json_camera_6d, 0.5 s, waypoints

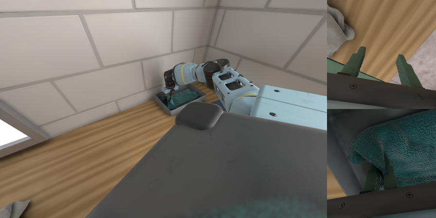R 44 -67 840, -2 72 70, 85 -36 39, 9. L -427 391 168, 1 71 70, 76 46 -47, 59. Base. Head -50 45. Camera 1384, 0 -71 -71
{"right": {"position": [0.044, -0.067, 0.840], "rotation": [-0.531, -0.598, 0.601, 0.847, -0.360, 0.391], "gripper": 0.009}, "left": {"position": [-0.427, 0.391, 0.168], "rotation": [0.654, -0.535, 0.534, 0.756, 0.458, -0.468], "gripper": 0.059}, "base": [0.000, 0.000, 0.000], "head": [-0.873, 0.784]}

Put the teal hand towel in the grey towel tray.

{"right": {"position": [0.040, -0.059, 0.844], "rotation": [-0.531, -0.595, 0.603, 0.846, -0.408, 0.343], "gripper": 0.006}, "left": {"position": [-0.427, 0.392, 0.168], "rotation": [0.656, -0.533, 0.535, 0.755, 0.458, -0.469], "gripper": 0.059}, "base": [0.000, 0.000, 0.000], "head": [-0.870, 0.784]}
